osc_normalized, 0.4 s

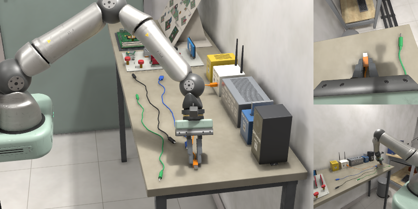R 572 -262 18, -5 -49 -87, -99 10 0, 14. Base. Camera 269 -1555 893, 13 88 -46, 99 -15 -2

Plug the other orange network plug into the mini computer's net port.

[0.012, 0.022, 0.137, -0.001, 0.000, 0.097, 1.00, 0.000, 0.000, 0.000]
